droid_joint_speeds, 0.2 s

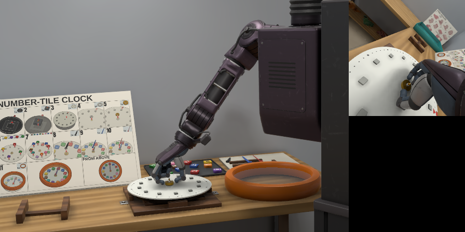R joints 100 16 -145 93 38 -3 68, 501 -2 821, 0 0 -100, 48 88 0, 16, tips 15 19 90, 14 59 92, 5 37 62, -8 34 55, -18 33 49. Torso joints 662. Base. Camera -662 994 1276, 74 -65 -17, -67 -74 -4

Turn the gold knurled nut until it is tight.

[0.06, -0.10, -0.17, -0.19, -1.34, 0.51, 1.08, 0.80, 0.000, 0.000, 0.000, 0.000, 0.000, 0.000, 0.000, 0.000, 0.000, 0.000, 0.000, 0.000, 0.000, 0.000, 0.000, -0.005, 0.000, 0.000, 0.00]
